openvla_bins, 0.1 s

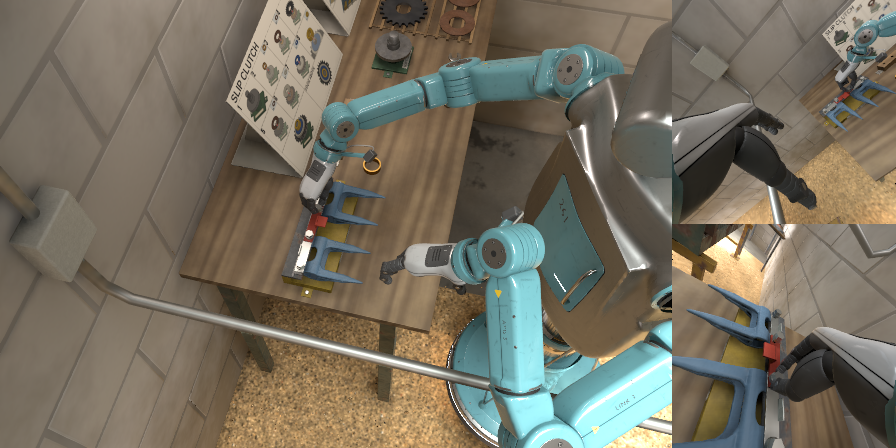R -42 -43 1534, 3 50 87, -65 67 -36, 1, tips 14 36 124, 17 59 126, 7 45 64. L 146 93 1074, 5 48 88, 96 21 -16, 96, tips 15 12 123, 21 -106 124, 4 -107 125. Base. Camera 2256, -5 -48 -88

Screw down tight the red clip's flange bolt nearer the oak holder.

128 128 128 128 135 141 0 128 128 128 128 128 128 128 128 128 128 128 128 128 128 128 255 128 128 128 128 128 128 128 128 128 128 128 128
